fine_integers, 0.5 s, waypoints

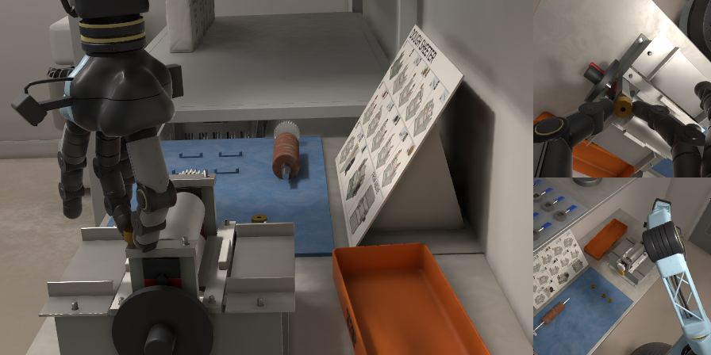R 664 -390 196, 0 0 -100, -66 75 0, 20, tips 0 -22 176, 30 95 176, 0 22 178, -30 96 176. Camera 892 -1083 503, -12 93 -35, 99 11 -4
66447,-38965,19628,-11085,29332,46,1993,0,-2172,17570,3034,9481,17590,0,2151,17783,-3034,9618,17601

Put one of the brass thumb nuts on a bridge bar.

66373,-39000,19509,-11204,29302,42,3403,0,-2968,17578,3034,11181,16690,0,2784,17754,-3034,11637,16410
